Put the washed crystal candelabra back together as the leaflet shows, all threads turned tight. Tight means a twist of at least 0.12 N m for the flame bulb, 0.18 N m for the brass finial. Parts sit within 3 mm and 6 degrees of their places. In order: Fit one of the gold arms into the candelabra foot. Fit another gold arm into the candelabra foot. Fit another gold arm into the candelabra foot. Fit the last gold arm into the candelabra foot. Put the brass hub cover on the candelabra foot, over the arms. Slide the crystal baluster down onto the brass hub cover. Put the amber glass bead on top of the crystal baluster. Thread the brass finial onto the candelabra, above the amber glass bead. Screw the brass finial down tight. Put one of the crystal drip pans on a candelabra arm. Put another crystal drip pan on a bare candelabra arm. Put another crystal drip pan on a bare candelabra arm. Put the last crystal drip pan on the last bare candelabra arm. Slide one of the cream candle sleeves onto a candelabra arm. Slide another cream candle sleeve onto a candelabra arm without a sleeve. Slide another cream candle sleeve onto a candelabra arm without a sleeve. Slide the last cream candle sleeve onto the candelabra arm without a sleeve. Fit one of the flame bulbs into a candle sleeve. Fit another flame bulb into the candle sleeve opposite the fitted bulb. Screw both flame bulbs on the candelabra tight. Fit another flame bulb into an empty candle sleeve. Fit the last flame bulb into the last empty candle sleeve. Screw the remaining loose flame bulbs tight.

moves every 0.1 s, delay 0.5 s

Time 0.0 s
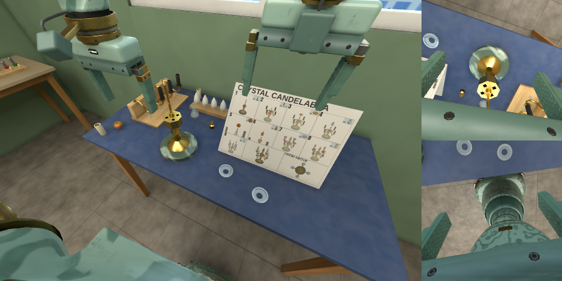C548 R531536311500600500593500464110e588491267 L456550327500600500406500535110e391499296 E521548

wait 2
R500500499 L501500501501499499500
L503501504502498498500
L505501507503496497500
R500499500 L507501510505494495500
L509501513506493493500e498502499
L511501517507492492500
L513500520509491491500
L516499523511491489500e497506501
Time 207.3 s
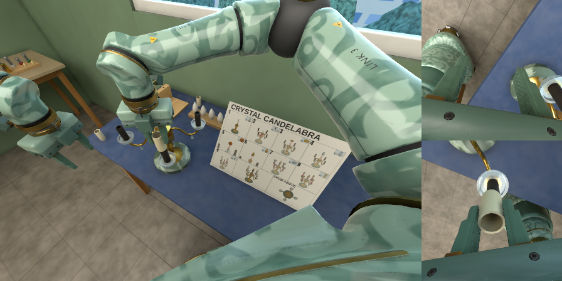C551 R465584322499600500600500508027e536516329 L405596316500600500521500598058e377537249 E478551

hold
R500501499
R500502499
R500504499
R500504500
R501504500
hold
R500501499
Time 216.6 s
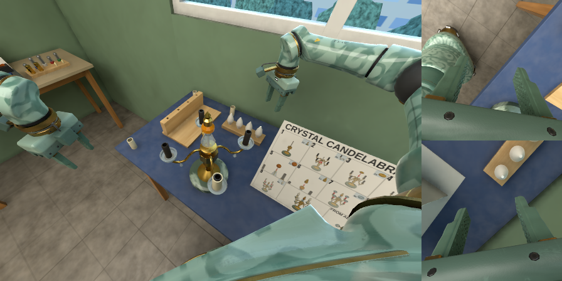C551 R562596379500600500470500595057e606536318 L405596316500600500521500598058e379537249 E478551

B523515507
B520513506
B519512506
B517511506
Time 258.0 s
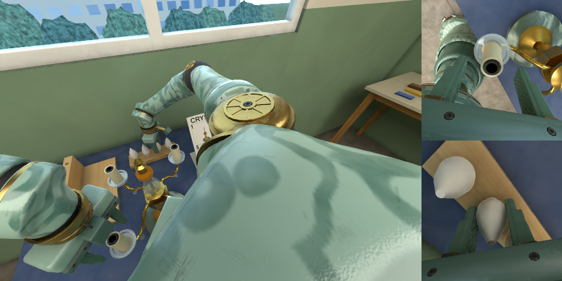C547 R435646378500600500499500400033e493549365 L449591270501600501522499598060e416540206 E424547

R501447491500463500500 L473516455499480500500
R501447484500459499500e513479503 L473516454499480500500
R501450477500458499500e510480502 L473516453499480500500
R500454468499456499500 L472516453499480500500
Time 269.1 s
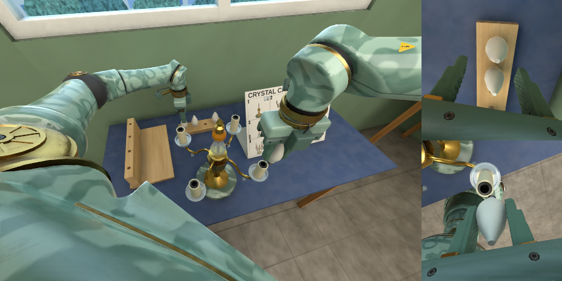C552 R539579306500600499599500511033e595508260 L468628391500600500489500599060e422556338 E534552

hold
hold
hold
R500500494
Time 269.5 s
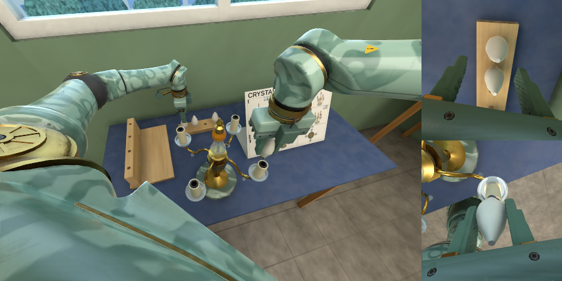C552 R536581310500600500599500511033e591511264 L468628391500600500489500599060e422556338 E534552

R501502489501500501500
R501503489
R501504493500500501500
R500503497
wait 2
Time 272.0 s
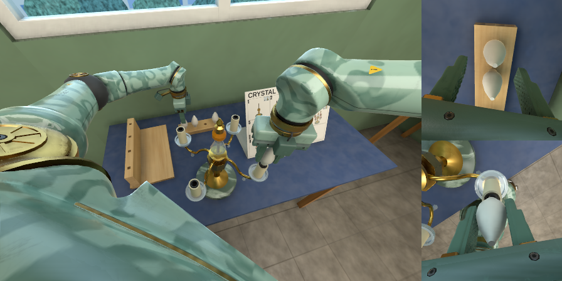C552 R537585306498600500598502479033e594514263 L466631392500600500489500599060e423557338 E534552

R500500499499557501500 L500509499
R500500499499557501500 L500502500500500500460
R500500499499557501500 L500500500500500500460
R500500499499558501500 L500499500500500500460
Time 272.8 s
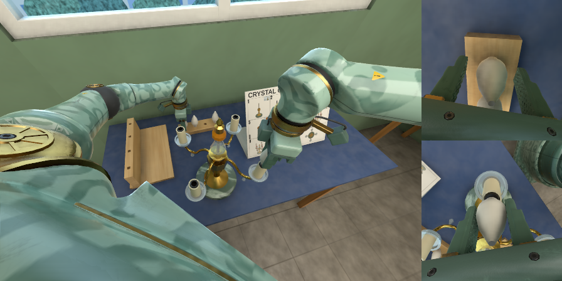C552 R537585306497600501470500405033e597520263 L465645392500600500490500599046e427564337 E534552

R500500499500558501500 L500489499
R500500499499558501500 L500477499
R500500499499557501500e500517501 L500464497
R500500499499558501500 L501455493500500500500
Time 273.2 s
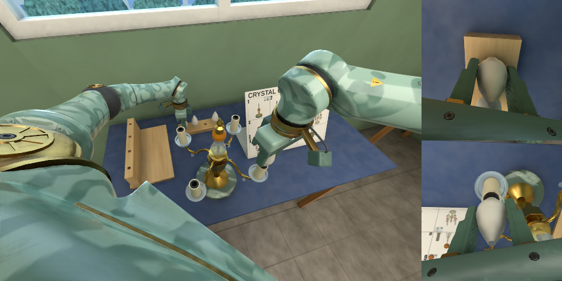C552 R537586306497600501409498459033e598525263 L466645392500600500490500599033e428564337 E534552

R500500499500557501500 L504453483
R500500499500558501500 L507453472
R500500499499558501500 L508456463
R500500499499558501500 L509458459
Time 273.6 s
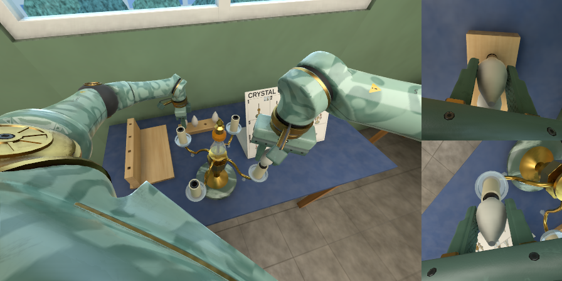C552 R537586306498600502408497540033e598530263 L466641392500600500490500599033e426562337 E534552

R500500499500558501500 L509460458
R500500499500553501500 L510461458
R500500499500534501500 L510461458
L509461458
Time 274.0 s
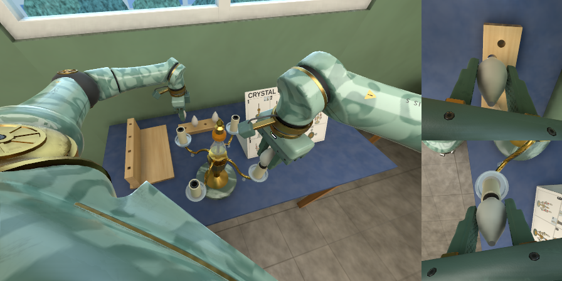C552 R537586306499600502468498595033e598537264 L467622386500600501489499599033e417553336 E534552

L509461458499501501500
R500500500 L509461458
R500500500500500500500 L510461458
L509465461
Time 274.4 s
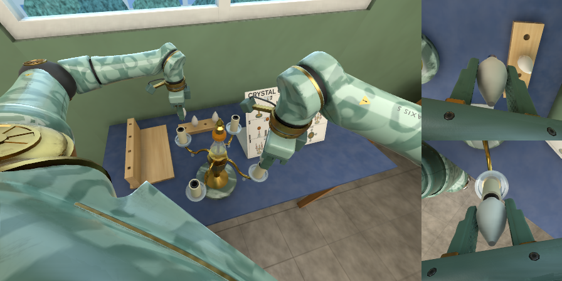C552 R537586306499600501547499588033e597542264 L471606369500600501489499599033e409546333 E534552

L507481471
L504497481
L502504490
L501503495
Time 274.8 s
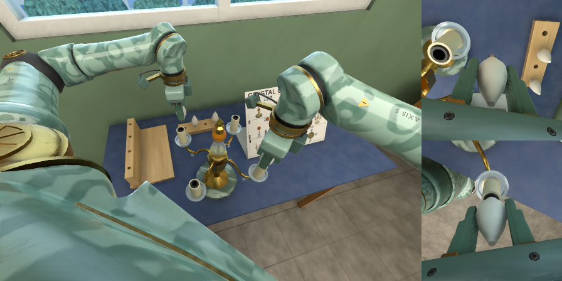C552 R537586306499600501557499582033e597543264 L476589352500600501490499599033e407541332 E534552

L501501498
hold
hold
hold
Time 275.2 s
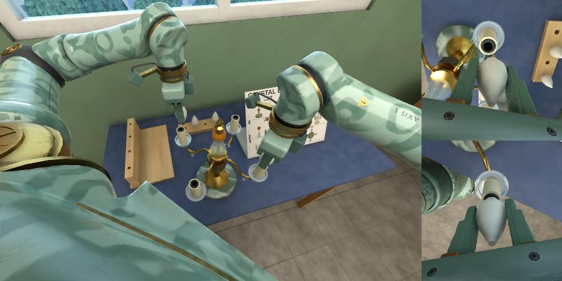C552 R537586306499600501557500582033e596543264 L479581340500600501490499599033e408540333 E534552

hold
L495501499500500499500
L491502498
L492503499499500499500
L495504499
hold
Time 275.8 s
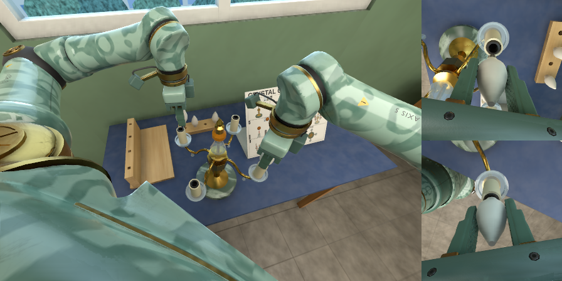C552 R537586306499600501557500582033e597543264 L479582339500600500490500599033e409540333 E534552

hold
hold
L500503500
L500505500
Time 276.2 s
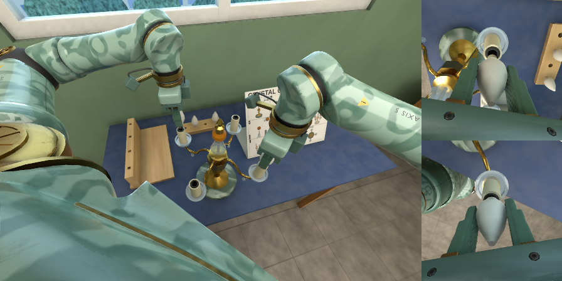C552 R537586306499600501557499582033e597543264 L477583339501600500490500599033e406540331 E534552

L500506500
L500506499
hold
hold
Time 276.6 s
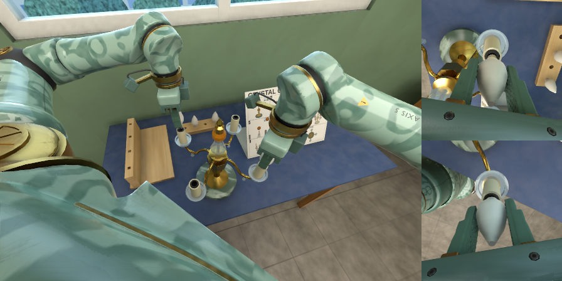C552 R537586306499600501557500582033e597543264 L476583338501600499490501599033e405540331 E534552

hold
L501500500501522500500
R500500500500500500512 L500501500502545499500
L500501500502556499500
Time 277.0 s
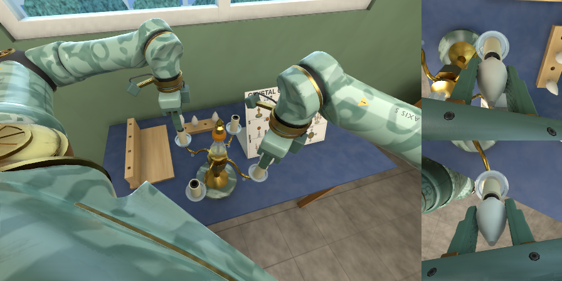C552 R537586306499600501557500582033e597543264 L476586338501600499490501599033e405541331 E534552

L500501500501557500500
L501500500502556500500
R500500499500496500500 L500501500502557499500
R500500499500478500500 L500501500501557499500
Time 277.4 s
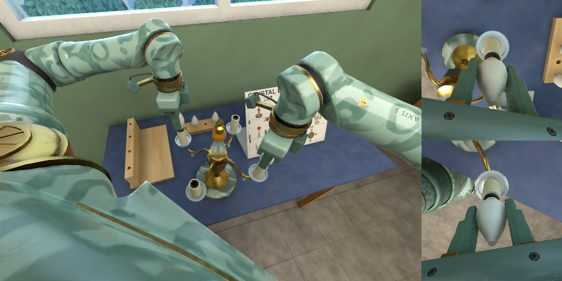C552 R537586306499600501557499582033e597543264 L476586339501600499510500599033e405540331 E534552

R500499500501458500500 L500501500501556500500
R500499500501448499500e503488499 L501500500502556500500
R500499500501446499500 L501500500501556499500
R500500500501446499500 L501501500501555499500
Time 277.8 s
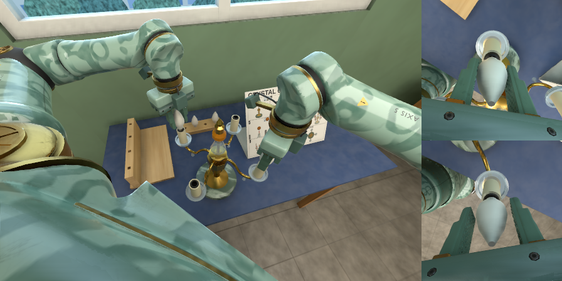C552 R537586306499600501557500582045e596543264 L476586339501600500580499560033e405539331 E534552

R500499500501446500500 L500501500501556499500
R500499500501445500500 L501501499501556499500e497494499
R500499500501445499500 L501501499501557499500
R500500499501446499500 L501500499501556499500
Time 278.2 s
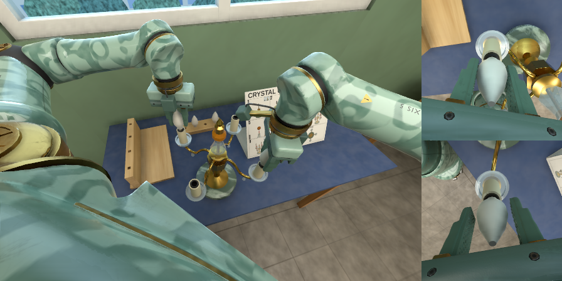C552 R537586306499600502500498600045e597540264 L476586339501600500598499482033e405538331 E534552

R500500499501445499500 L501501499501557499500
R500499499500445499500 L501501499501556499500
R500499500500445499500 L500501499501556500500
R500499500501446500500e500493499 L501501499501556500500
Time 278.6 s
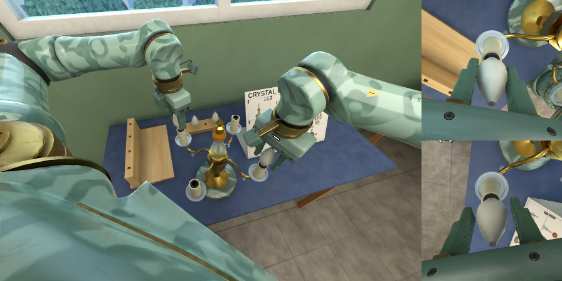C552 R537586306498600502429497570045e598533264 L476586339501600500555500417033e404536331 E534552

R500500499501446500500 L501501499501556500500
R500500499501445500500 L500501499501557500500
R500500500501446499500 L500501499501556500500
R500499500501445499500 L500501499501557500500
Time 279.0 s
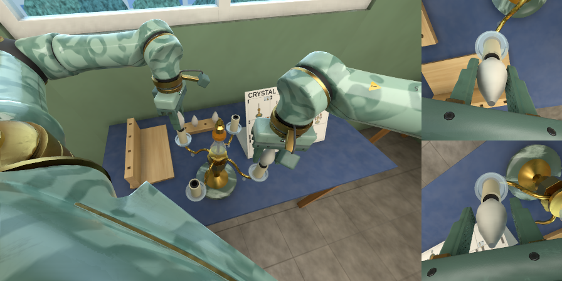C552 R537586306498600502400498498045e598527263 L476586339502600500477501403033e404535330 E534552

R500499499500445499500 L500501500501557500500
R501499499500446499500 L500501500501556500500
R500500499501445500500 L500501500501553500500
R500500500501446500500 L500501499501533500500
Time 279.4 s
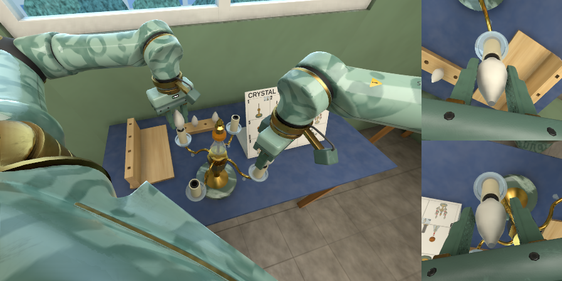C552 R537586306497600501431499428045e598524263 L476586338502600500413502451033e404535330 E534552

R500500500501445499500 L500501499500513500512
R501499500501445499500e498495500
R501499499500449499500
R500499499500467500500
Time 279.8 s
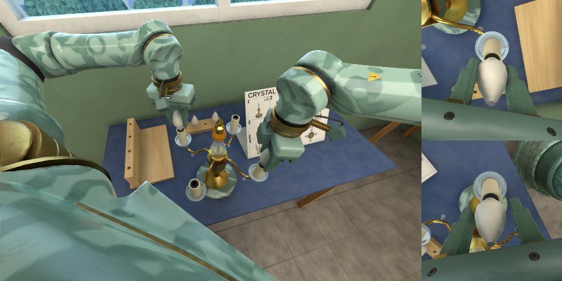C552 R537586306498600500503500400045e596519263 L476586338502600500404502529033e404534330 E534552

R499500500500488500460 L500499500501496500500
R500500500500498500460 L500499500500478500500
R500500499500500500460 L500499500499458501500
R500499499500500500490 L500500500499447501500e501498501
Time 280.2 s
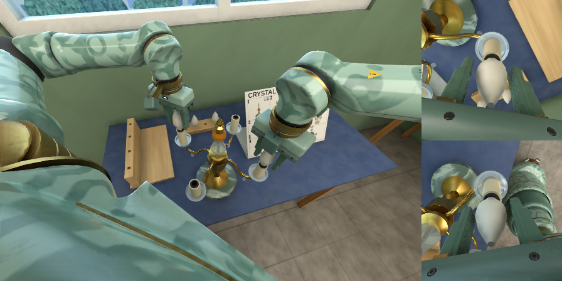C552 R537586306498600501574502432045e595516263 L476587338502600499412502548045e404534330 E534552

R500499499500504500490 L501500499499445500500
R500500499500523500490 L500499499499445500500
R500500499499543501500 L500499499499444500500
R501500500499552501500 L500500500499445500500
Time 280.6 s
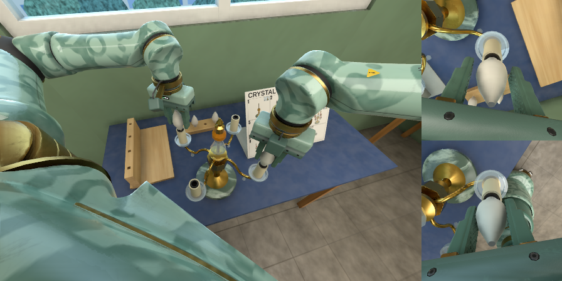C552 R537586306498600500586502448033e595515263 L476587338502600500404502529045e404534330 E534552

R501500500499555501500 L501500499499444500500
R501500499499555500500 L500499500499445500500
R501499499499554500500 L500499499499446500500
R501499499499554500500e504512500 L500500500499445501500
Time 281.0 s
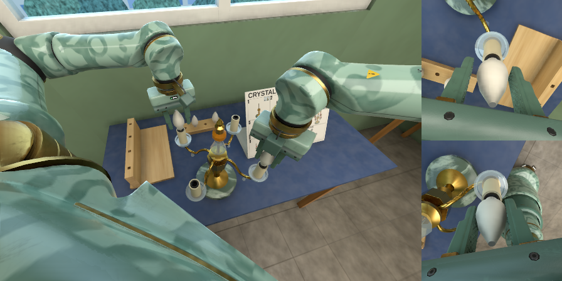C552 R537586306498600500572502431033e595516263 L476587338501600500412501452045e404534330 E534552

R501500499499555500500 L501500499499444501500
R501500499499555501500 L501500499499445500500
R501500499499555501500 L500499499499445500500e498499499
R500499498499555501500 L499499499499444500500
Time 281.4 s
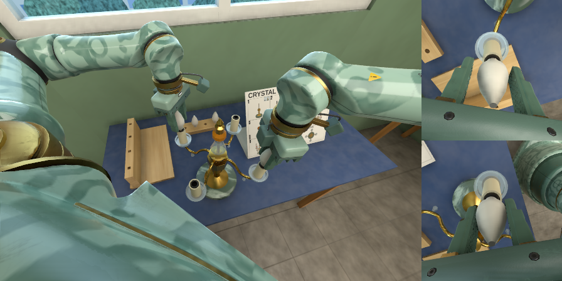C552 R537586306497600501502501400033e596519263 L476587339502600500474500403045e404536330 E534552

R500499498499555501500 L500499500499445501500
R501499499499555501500 L501500500499445501500
R501500499499555501500 L500500499499445501500
R500500499499555501500 L500499499499445500500
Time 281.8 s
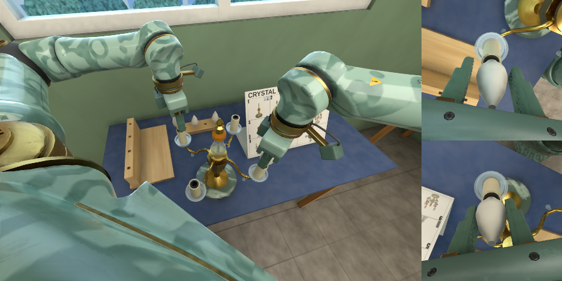C552 R537586306497600501430499429033e597523263 L476587338502600500552499414045e404537330 E534552

R500500499499554501500 L500499499499445500500
R500500499499554501500 L500500499499445500500
R500500499499554501500 L500500499499445501500
R500500499499554501500e499516501 L500499499499446501500
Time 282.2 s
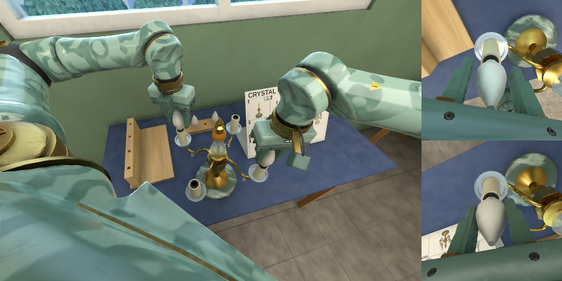C552 R537586306497600502400497500033e598527263 L476587339501600500598499478045e404537330 E534552

R500500499499555501500 L500499499499449500500e501499500
R500500499500555501500 L500500499499467500500
R499500499500555501500 L500500500500487500460
R499500499499555501500 L500500499500498500460
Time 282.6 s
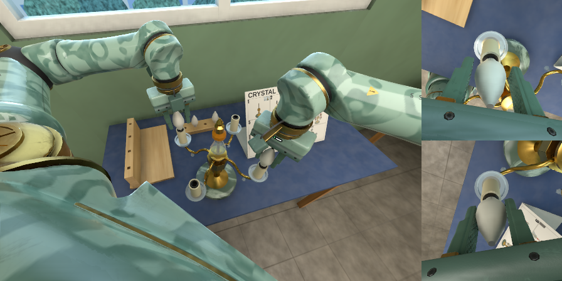C552 R537586306498600502430497571033e598532263 L476587339502600500584499555045e404539330 E534552

R499500499499550501500 L500499499500500500460
R500500499500533501500
R500500500
R500500500500502500500
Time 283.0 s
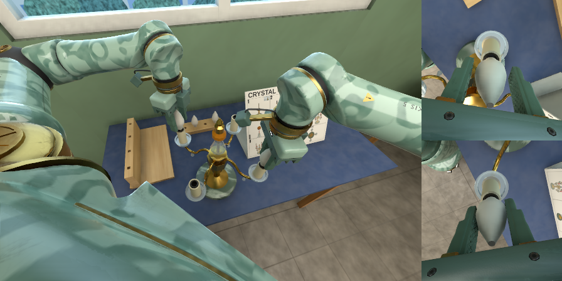C552 R537586306499600502502498600033e598538264 L476586338501600500539500592045e404539330 E534552

hold
hold
L500500500500523500500
R499500499500500500512 L500500500501545500500
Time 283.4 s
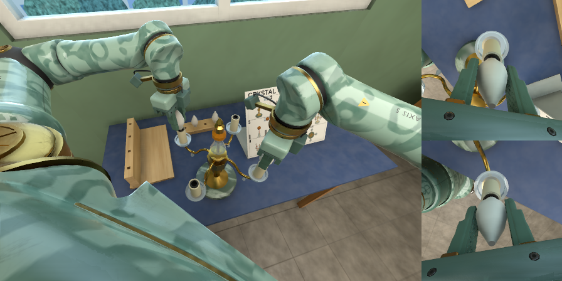C552 R537586305499600502557499582033e597543264 L476586338501600500539500592033e404539330 E534552

L500500500501554500500
L500500499501555500500
L500500500501555500500
R500499500500496500500 L500500500502556499500
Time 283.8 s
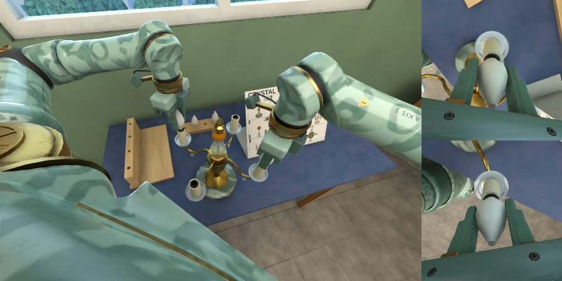C552 R537586306499600501557499582033e597543264 L476586338501600500542500591033e404539330 E534552

R500499500500478500500 L500500500502555499500
R500500500500458500500 L500500499502555500500
R501500500501447499500e504488498 L500500499501555500500
R501499500501445499500 L500500500501555500500
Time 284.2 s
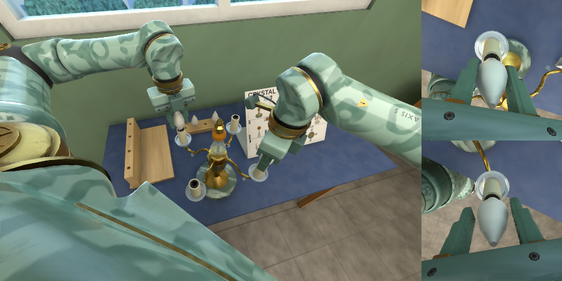C552 R537586305499600501557499582045e597543264 L476587339501600499594499535033e404538331 E534552

R500499499501445499500 L500500500501556500500
R499500500501446500500 L500500500502556499500
R499499500501445500500 L500500500502556499500
R500499500501445499500 L500500499501555499500
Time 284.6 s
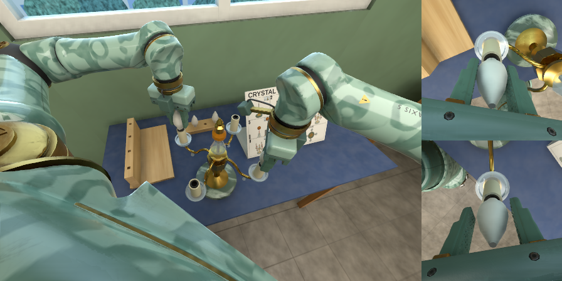C552 R537586306499600501521499598045e597540264 L476587338501600500591499458033e404537330 E534552

R500499499501445499500 L500500499501555500500
R500500499501445499500 L500500499501555500500
R500500500501446499500e500491499 L500500500501555499500
R500499500501446499500 L500500500501555499500
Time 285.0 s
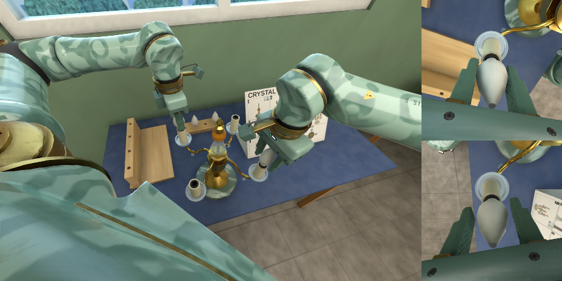C552 R537587306498600502445497583045e598535264 L476587339502600500532499405033e404537330 E534552

R500499500500446500500 L500500500501555499500
R500499499500445500500 L500499499502556499500
R500500499501446499500 L500499499501555499500
R499500499501445499500 L500499500501555499500e501494500
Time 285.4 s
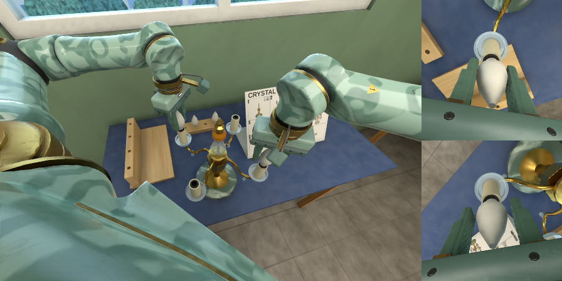C552 R537586306498600502402497518045e598529263 L476587338501600500454500411033e404536331 E534552

R499499499501446500500 L500500500501554499500
R500499499501445500500 L500499500501551499500
R501499500501445499500 L500499500501533499500
R500500500501445499500 L500499499500514499512
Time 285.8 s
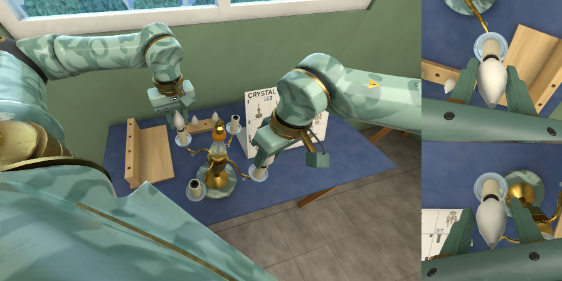C552 R537587306497600501418498443045e598525263 L476587338501600500404501471033e404535330 E534552

R500499499500446499500e498495500 L500499499500502499500
R500499499500446499500
R500500499501445499500
R500500500501449500500 L500500500500496500500
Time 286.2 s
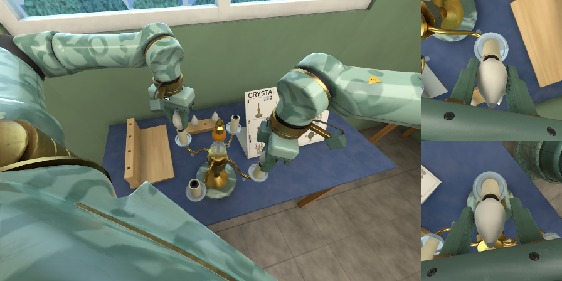C552 R537586306497600501484500401045e597520263 L476587338501600500410501544033e404534330 E534552

R500499500500467500500 L500500500500478500500
R500500500500488500460 L500500499499458500500
R500500499500498500460 L500500499499446500500
R500500499500500500490 L500499500499444500500
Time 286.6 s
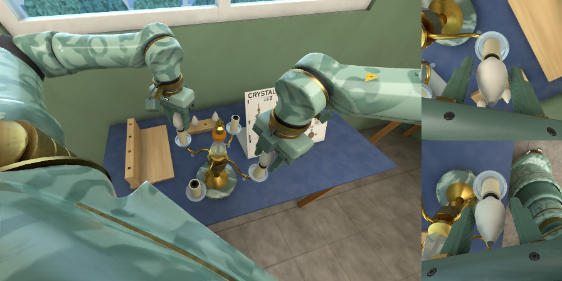C552 R537587306498600500559501419045e595517263 L476588338502600500412501548045e404534330 E534552

R500499499500501500490 L501499500499446500500
R500499500500504500490 L501500499499445500500
R500500500500522500500 L500500499499445500500
R500500499500542500500 L500499499499444500500
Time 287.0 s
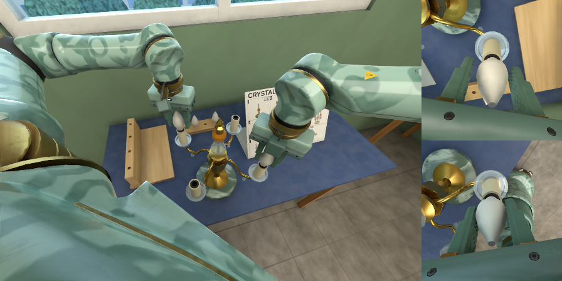C552 R537587306498600500586502448033e595515263 L476588338502600500400502509045e404534330 E534552

R500500499499553501500 L500499500499444500500
R501500500499554501500 L500500500499446500500
R501500500499555501500 L500500500499446500500
R501500499499555500500 L500499499499445501500e501499501
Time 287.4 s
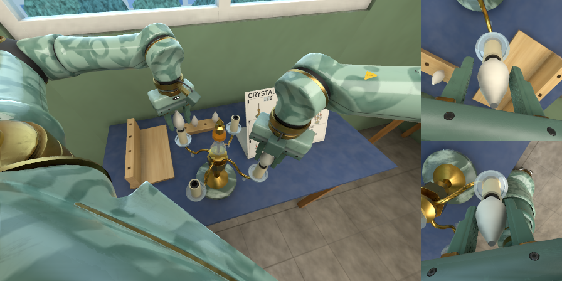C552 R537587306498600500583502444033e595515263 L476588338502600500424501435045e404535330 E534552

R501500499499555500500 L501499499499444501500
R501500499499555501500e504513500 L501499500499444500500
R501500499499555501500 L500500499499445500500
R501499498499554500500 L500500499499446500500
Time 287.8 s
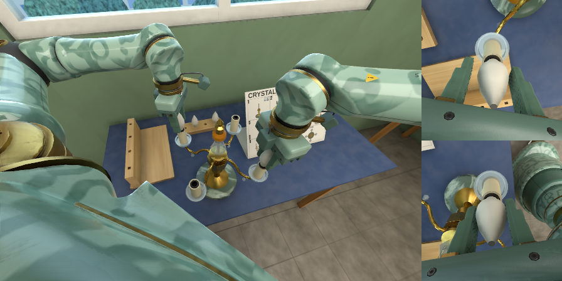C552 R537587306497600500522501403033e596518263 L476588339502600500494500400045e404537330 E534552

R500499498499555500500 L500499499499445500500
R501500499499554501500 L500499499499445501500
R501500499499554501500 L500500499499445501500
R501500499499554501500 L500500500499446500500
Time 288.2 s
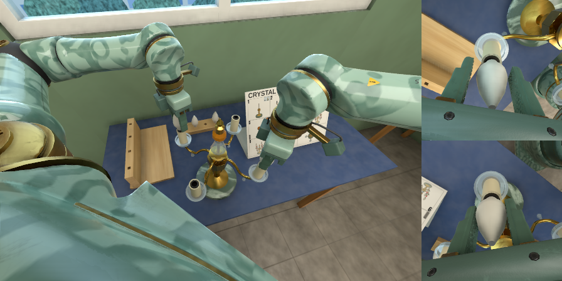C552 R537587306497600501445499416033e597522263 L476587339502600500568499427045e405537330 E534552

R500500498499554501500 L500500499499446500500e501499500
R500500498499555501500 L500499499499445501500
R500500499499555501500 L500499499499445501500
R500500499499556501500e499516501 L500500499499448500500
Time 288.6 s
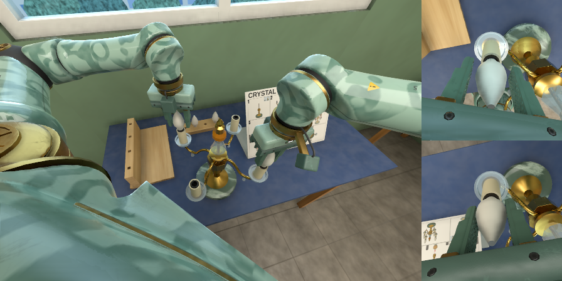C552 R537587306497600502402497480033e598526263 L476587339501600500600499498045e404538330 E534552

R500500499499555501500 L500500499499466500500
R500500499499555501500 L500499499499487500460
R500500499499555501500 L500499499500498500460
R499500499499555501500 L500500500500501500463
